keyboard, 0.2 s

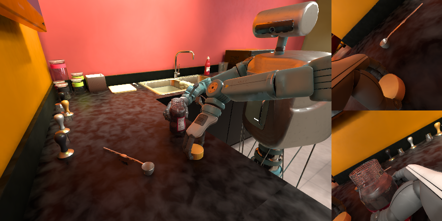R 48 303 638, 5 34 -94, -100 0 -5, 61, tips 15 9 124, 20 85 125, 4 85 125. L 97 350 455, 0 100 0, 72 0 70, 53, tips 15 -13 124, 22 -81 125, 4 -81 125. Camera 374, -1 39 92, 100 2 0

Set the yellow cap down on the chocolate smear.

R> x15 L> f7 x15 thumb 1 0 0
